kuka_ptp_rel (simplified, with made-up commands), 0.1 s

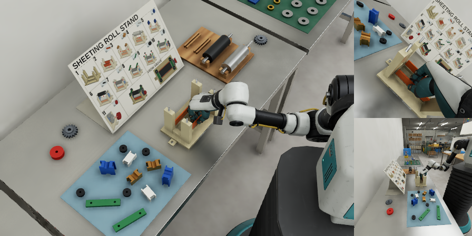R joints -7 21 124 4 -76 28, 412 -325 43, 7 0 -100, 95 -29 7, 0, tips 16 40 124, 22 55 126, 5 52 124, -12 47 121, -28 50 109. Torso joints 344. Base. Camera 370 498 1233, 8 -57 -82, -99 -13 0

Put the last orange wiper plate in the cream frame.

SET_thumb({thumb_x 0.5, thumb_y -9.7, thumb_z 3.6})
SET_index({index_x 0.7, index_y 7.6, index_z 2.6})
SET_middle({middle_x 0.0, middle_y 2.5, middle_z 1.1})
SET_ring({ring_x -0.4, ring_y 3.0, ring_z 1.0})
SET_little({little_x 0.0, little_y 1.5, little_z 0.0})
